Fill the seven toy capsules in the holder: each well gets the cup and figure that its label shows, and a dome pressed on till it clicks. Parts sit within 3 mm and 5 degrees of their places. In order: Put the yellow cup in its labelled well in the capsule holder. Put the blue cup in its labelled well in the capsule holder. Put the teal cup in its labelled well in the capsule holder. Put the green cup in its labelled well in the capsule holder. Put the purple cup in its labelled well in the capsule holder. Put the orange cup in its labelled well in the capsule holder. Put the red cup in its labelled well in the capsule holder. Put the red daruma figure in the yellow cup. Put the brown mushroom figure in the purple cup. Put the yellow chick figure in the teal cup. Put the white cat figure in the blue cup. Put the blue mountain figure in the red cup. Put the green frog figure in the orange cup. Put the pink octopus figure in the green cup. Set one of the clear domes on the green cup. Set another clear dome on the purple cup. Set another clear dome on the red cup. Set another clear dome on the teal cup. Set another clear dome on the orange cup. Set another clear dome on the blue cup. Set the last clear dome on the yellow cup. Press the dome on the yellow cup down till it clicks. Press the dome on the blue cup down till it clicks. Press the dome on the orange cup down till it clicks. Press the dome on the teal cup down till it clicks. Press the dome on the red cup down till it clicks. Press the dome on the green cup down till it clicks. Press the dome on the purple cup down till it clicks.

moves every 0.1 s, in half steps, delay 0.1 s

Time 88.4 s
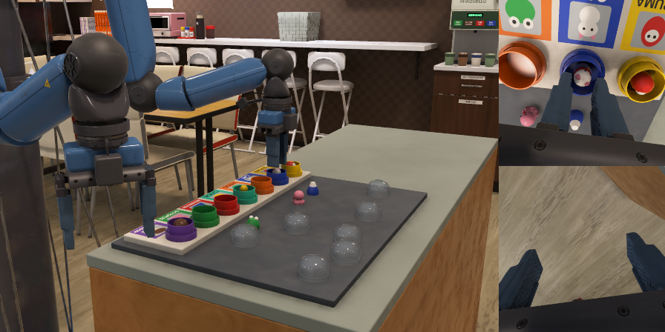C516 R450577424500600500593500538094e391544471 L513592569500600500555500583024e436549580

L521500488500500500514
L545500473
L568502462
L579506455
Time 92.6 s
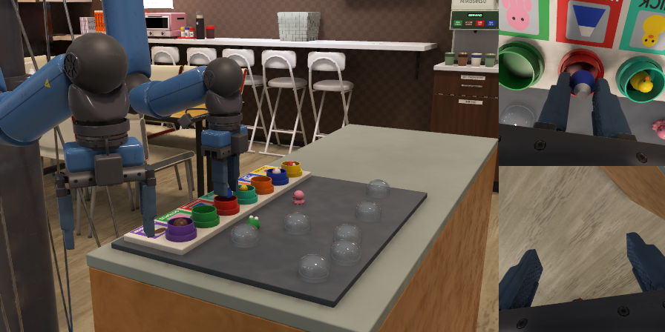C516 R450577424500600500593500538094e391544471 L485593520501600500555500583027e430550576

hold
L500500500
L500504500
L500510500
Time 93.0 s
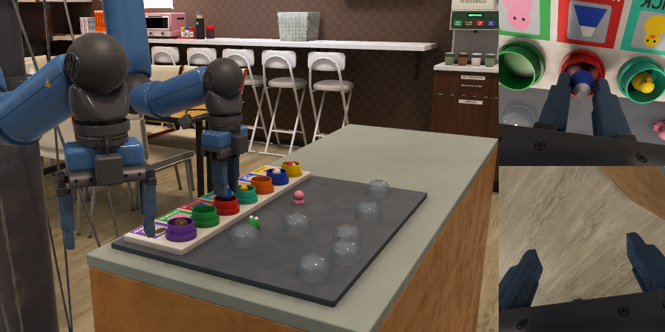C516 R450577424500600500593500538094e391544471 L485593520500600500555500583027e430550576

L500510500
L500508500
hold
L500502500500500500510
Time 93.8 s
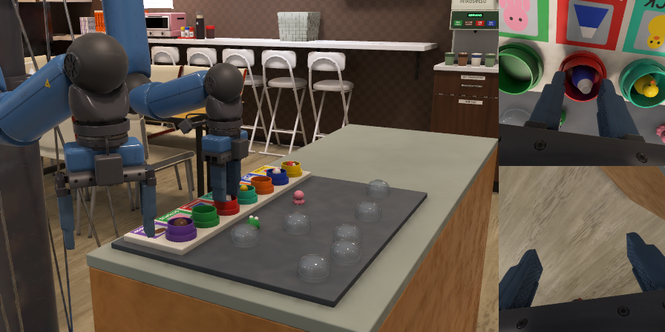C516 R450577424500600500593500538094e391544471 L485595520500600500555500583037e430550576

hold
hold
hold
L501482498500498500504
L505468491500496500500
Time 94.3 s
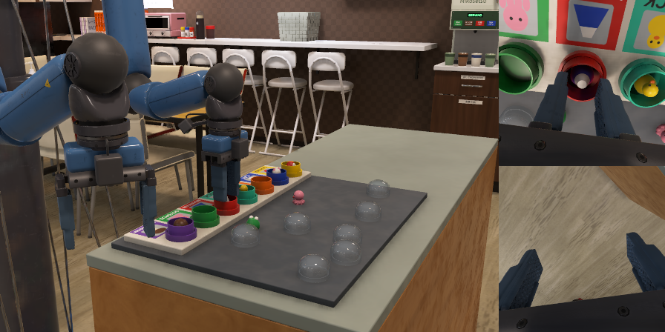C516 R450577424500600500593500538094e391544471 L485595520500600500555500583032e430550576

L524474472500492500500
L542490451500486500500
L550502439500482500500
L550510441500482500500
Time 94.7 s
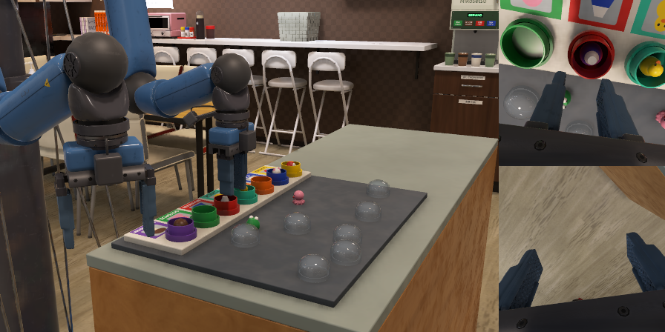C516 R450577424500600500593500538094e391544471 L490590514500600500550500587036e436549570

L538520456500486500500
L524528474498492499500
L510520491498496499500
L501506498
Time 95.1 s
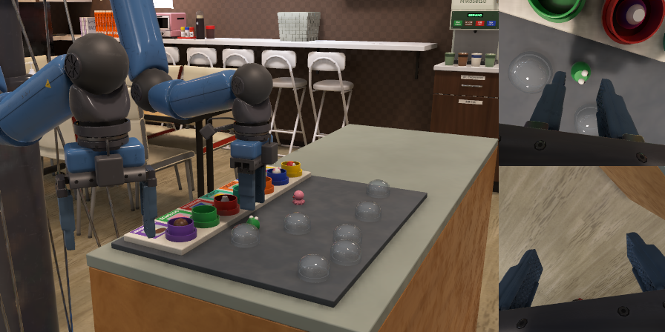C516 R450577424500600500593500538094e391544471 L499595504500600500540500592036e444546562

hold
hold
L500514500
L502530501
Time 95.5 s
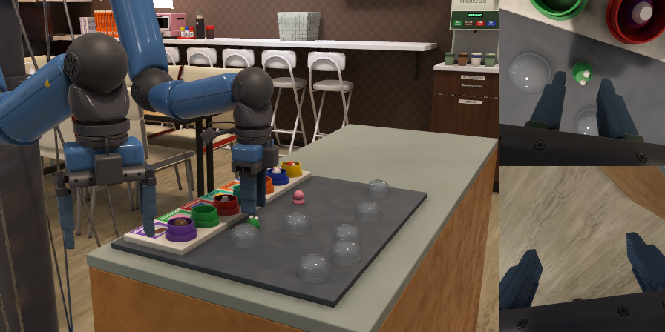C516 R450577424500600500593500538094e391544471 L499596504500600500540500592036e444546561

L499534502
L499530502500500500497
L500520500
hold
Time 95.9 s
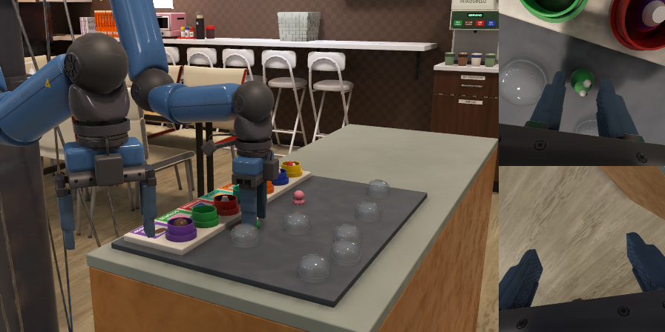C516 R450577424500600500593500538094e391544471 L499603504500600500540500592036e444546562

L500500500500500500497
hold
L500500500500500500497
hold
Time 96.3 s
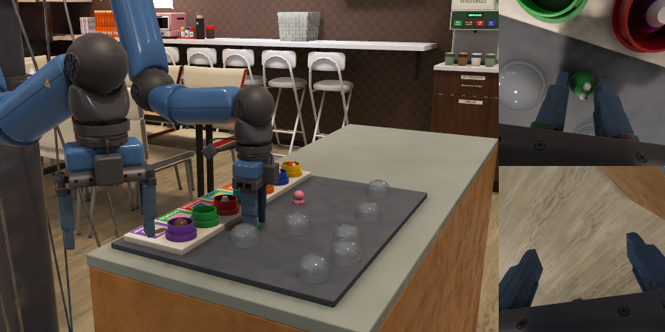C516 R450577424500600500593500538094e391544471 L499604504500600500540500592030e444546562

L500500500500500500497
hold
hold
L500476506500502500500
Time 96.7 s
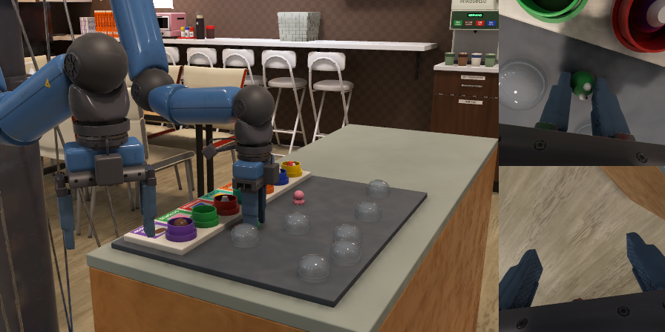C516 R450577424500600500593500538094e391544471 L499604504500600500540500592026e444546562

L501454517
L503448541500504500500
L507452568500508500500
L509464585500510500500
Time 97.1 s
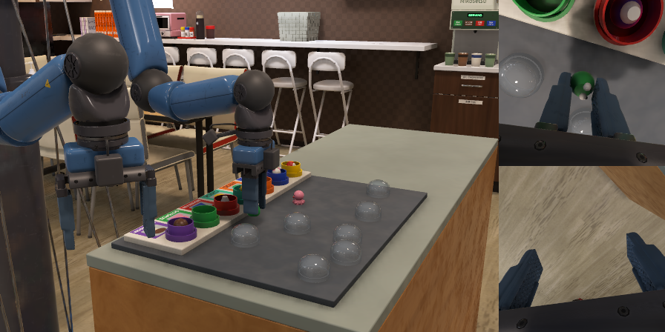C516 R450577424500600500593500538094e391544471 L499596508500600500541500591025e443547564

L508480596500510500500
L509492598502510501500
L511498599503510499500
L511502597501510498500
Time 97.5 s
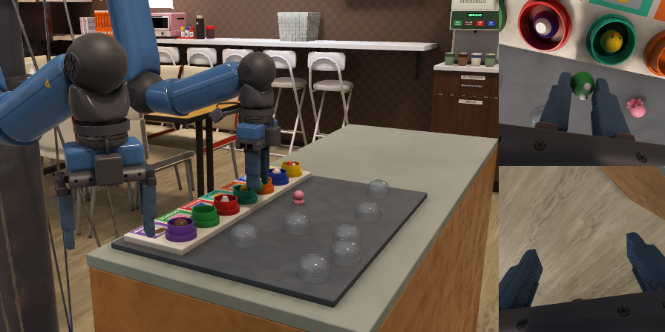C516 R450577424500600500593500538094e391544471 L501590528500600499548501588025e437549573

L510504594500508500500
L508508581502508501500
L506512563502506501500
L503508535
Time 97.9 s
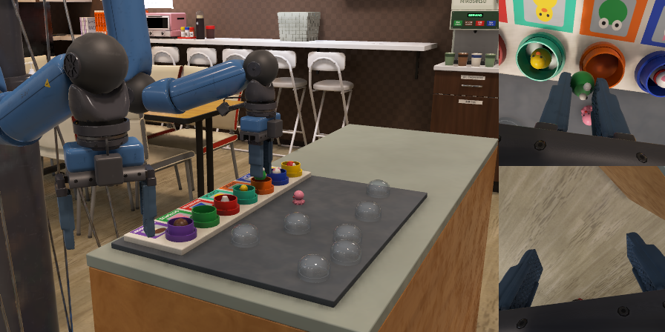C516 R450577424500600500593500538094e391544471 L504591548500600499554501584025e431550579

L501502511503502499500
hold
hold
L502506501
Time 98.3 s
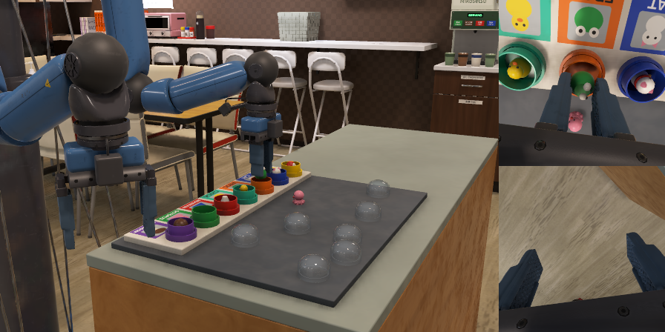C516 R450577424500600500593500538094e391544471 L504592553500600500556500583025e430550580

L502512501
L500510500
L500508500
L500506500
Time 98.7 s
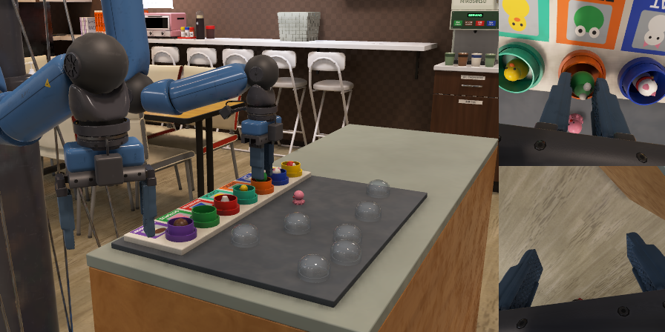C516 R450577424500600500593500538094e391544471 L504594553500600500556500583025e430550580

L500504500498500499505
hold
hold
hold
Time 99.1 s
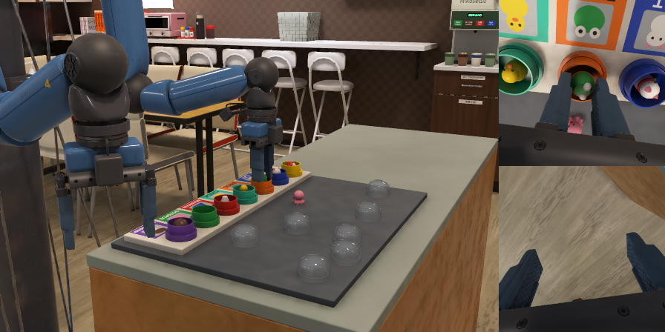C516 R450577424500600500593500538094e391544471 L504595553501600499556500583025e430550580

hold
hold
hold
hold
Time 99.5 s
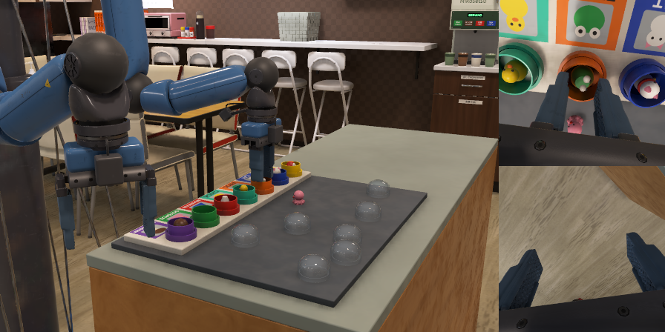C516 R450577424500600500593500538094e391544471 L504595553501600499556500583030e429550580

hold
L500496500
L499494497
L491496489
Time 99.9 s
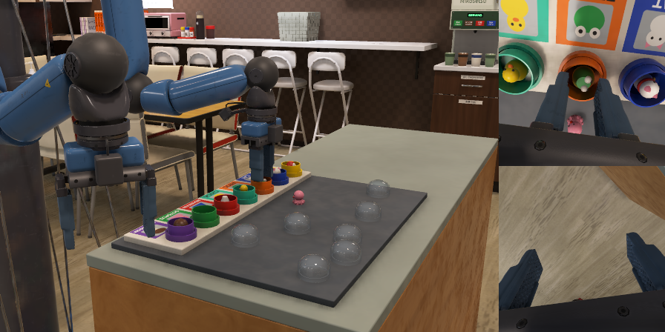C516 R450577424500600500593500538094e391544471 L504595553501600499556500583030e430550580

L485498482502500501500
L487498483
L491500489
L496506494
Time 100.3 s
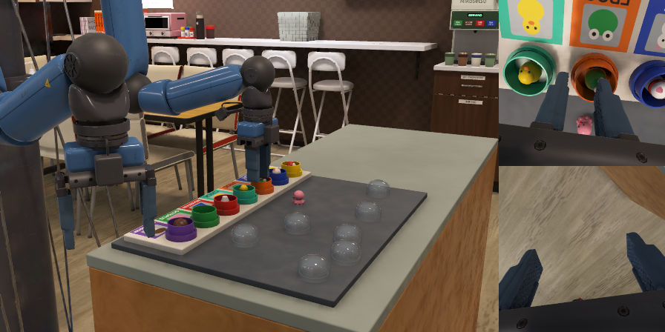C516 R450577424500600500593500538094e391544471 L502594549500600500556500583030e429550580

L498510499
L500510500
L500506500
L498502499
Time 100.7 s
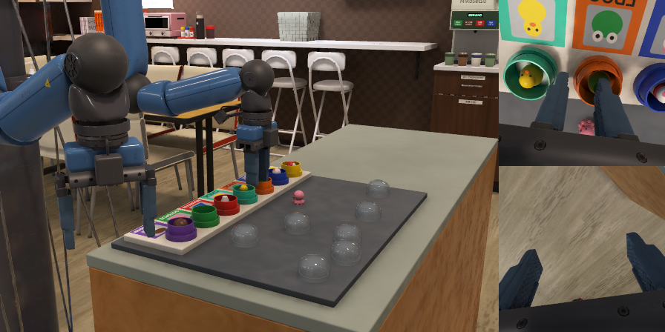C516 R450577424500600500593500538094e391544471 L501596549500600500556500583030e428550580

hold
L498502499
L498502499499500502500
hold
L497500501
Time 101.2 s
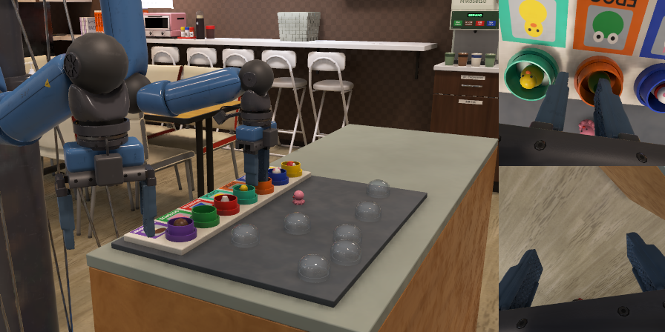C516 R450577424500600500593500538094e391544471 L501596549500600500556500583031e428550580

L497494501
L501486503
L512486515
L518492527
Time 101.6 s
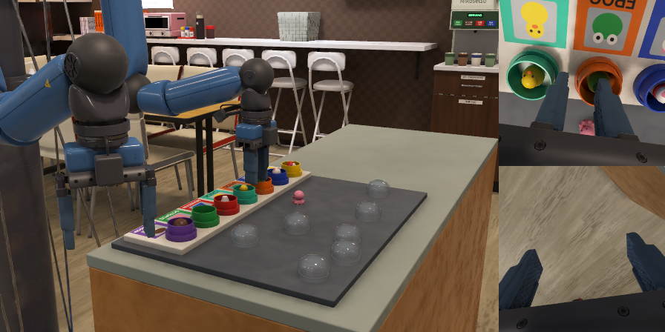C516 R450577424500600500593500538094e391544471 L501595549500600500556500583030e429550580

L514498522
hold
hold
hold
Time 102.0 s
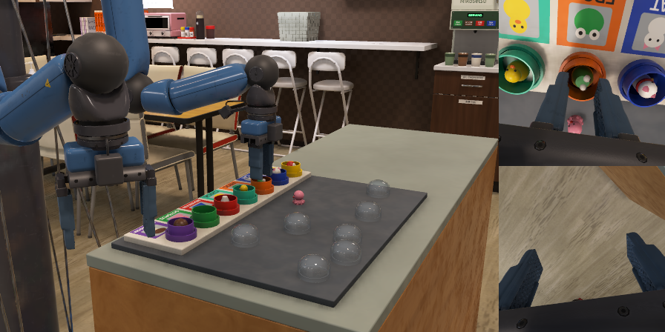C516 R450577424500600500593500538094e391544471 L504594553499600500556500583030e430550580

L500498500
hold
L500498500
hold
hold
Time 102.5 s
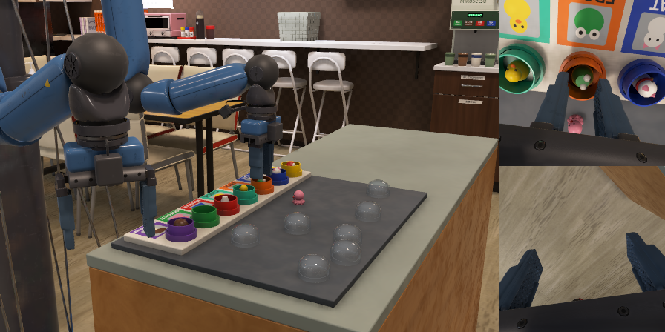C516 R450577424500600500593500538094e391544471 L504594553500600500556500583030e430550580

L521498488500500500503
L545498473500500500503
L566498461500500500503
L579502455501498498503
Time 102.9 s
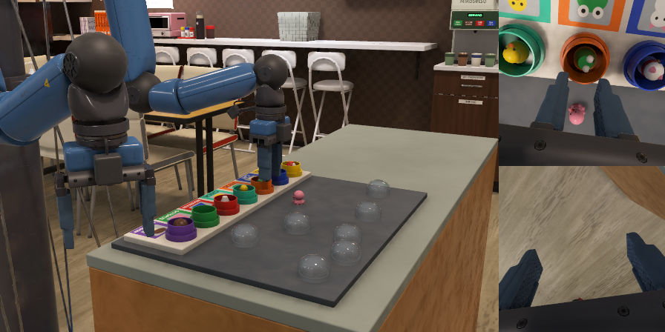C516 R450577424500600500593500538094e391544471 L510594549500600500556500583032e435549578

L571508459
L555512468
L529506484
L508500496
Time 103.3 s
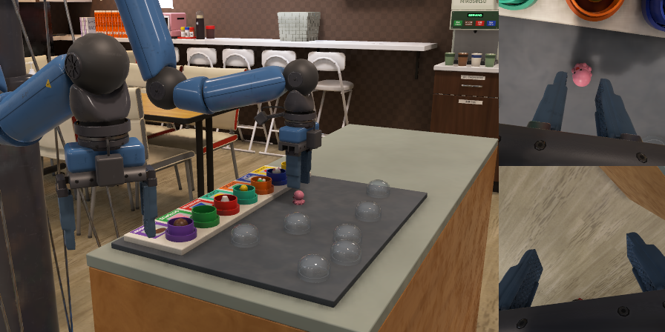C516 R450577424500600500593500538094e391544471 L525596541500600501555500584033e450546571

hold
hold
hold
hold
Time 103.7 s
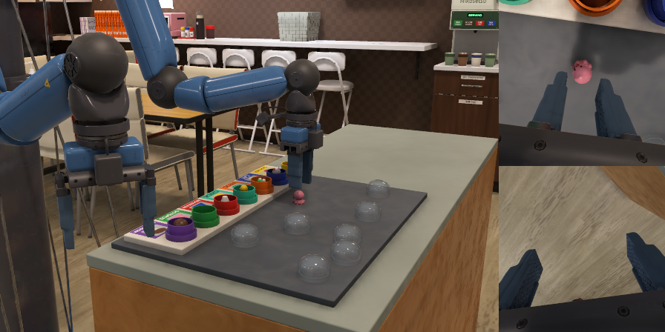C516 R450577424500600500593500538094e391544471 L525595541500600500555500584033e451546571

hold
L498510499
L498520499497500501500
L498524499
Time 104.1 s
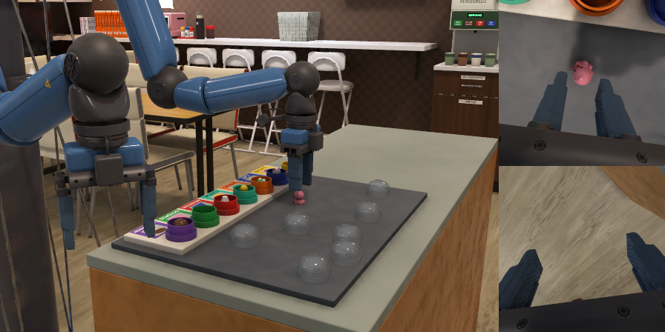C516 R450577424500600500593500538094e391544471 L525597541500600500555500584033e451546571

L499522502500500500497
L500514500500502500496
L500506500
L500502500500500500500
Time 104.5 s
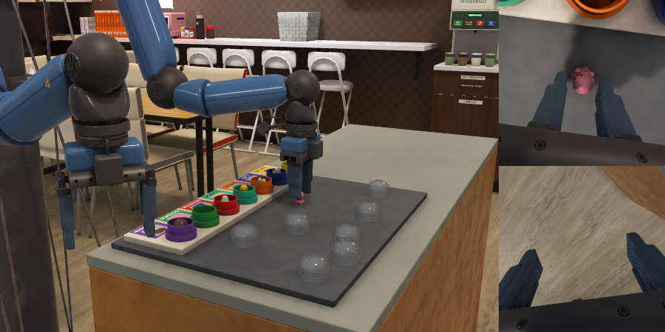C516 R450577424500600500593500538094e391544471 L525601541500600499556501583033e450546571

L500500500500500500497
hold
L500498500500500500497
hold
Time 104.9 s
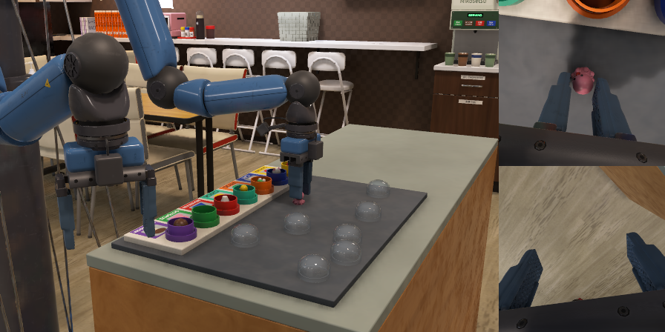C516 R450577424500600500593500538094e391544471 L525601541500600499556501583024e451546571

L500500500500500500497
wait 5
L499502502
hold
hold
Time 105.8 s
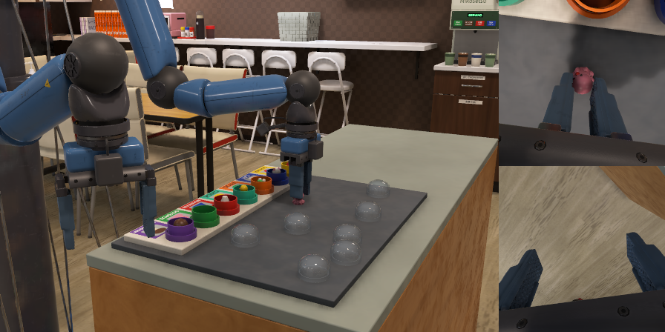C516 R450577424500600500593500538094e391544471 L525601541500600499556501583022e451546571

L495478496
L486454491
L464444475
L443446457
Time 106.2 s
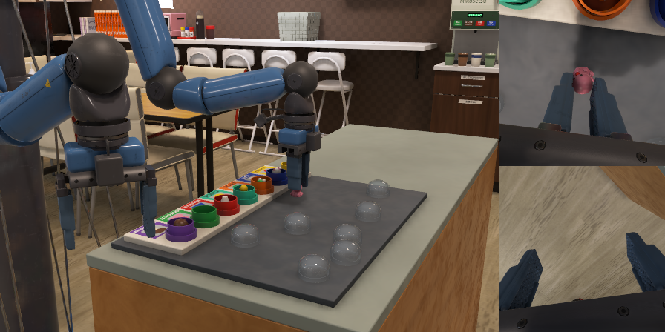C516 R450577424500600500593500538094e391544471 L522595539500600499556501583022e450546571

L429460446
L423474442500498500500
L419488441
L419494439
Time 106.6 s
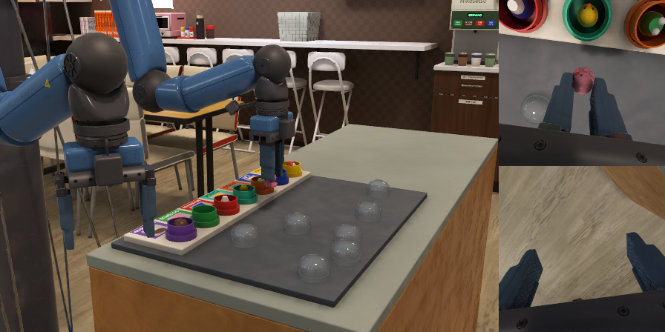C516 R450577424500600500593500538094e391544471 L506587527501600500555500584022e443548570

L419500439
L418502438
L419504439
L421508439
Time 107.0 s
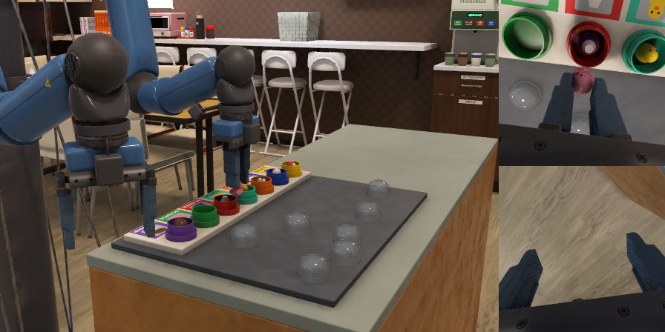C516 R450577424500600500593500538094e391544471 L489587514500600500555500584022e436549570

L433514450500500500500
L450518462
L473514480
hold
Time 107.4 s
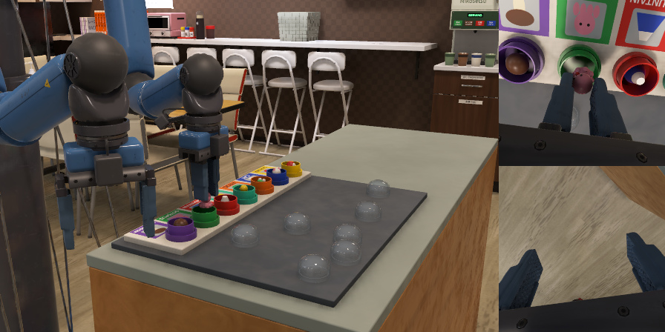C516 R450577424500600500593500538094e391544471 L475590504501600500555499584022e433549569

hold
hold
L500510500
L501520498
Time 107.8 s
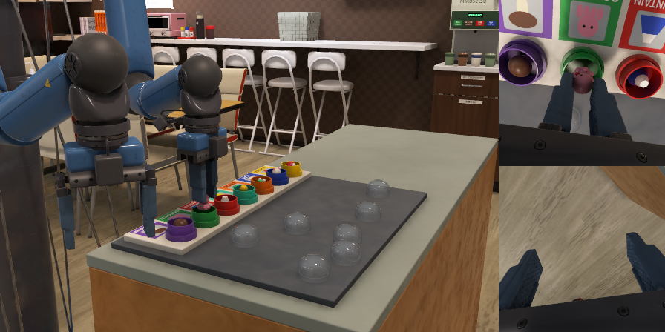C516 R450577424500600500593500538094e391544471 L475590504501600500555500584022e433549569

L501522498
L500518500
L500510500
L500504500500500500505
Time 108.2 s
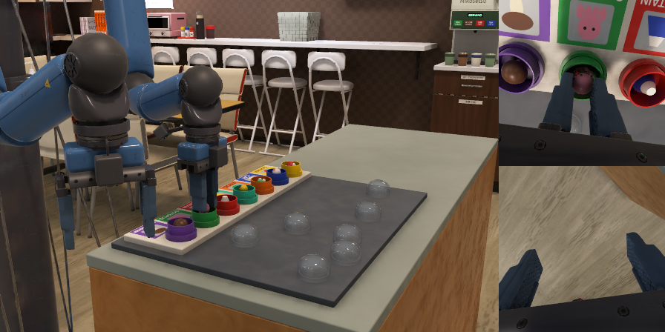C516 R450577424500600500593500538094e391544471 L475595503500600500555500584022e432549570

hold
hold
hold
hold
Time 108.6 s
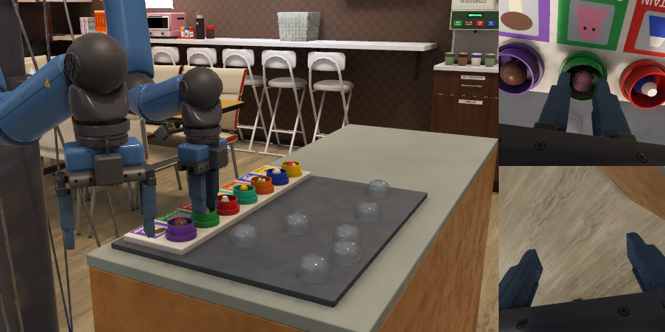C516 R450577424500600500593500538094e391544471 L475595503500600500555500584027e432549570

hold
L511490493500500500536
L522482484
L538484471
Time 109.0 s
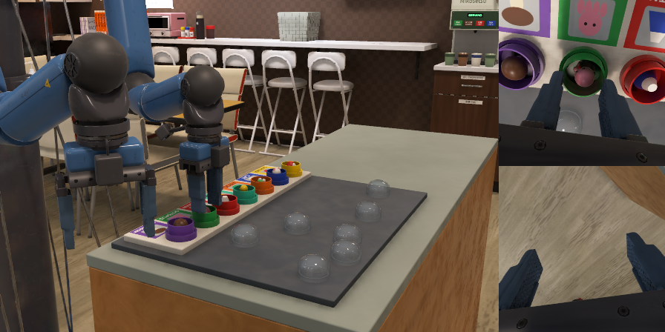C516 R450577424500600500593500538094e391544471 L477594502500600500555500584048e433549569

L553492457
L561500451
L560506453
L548512464
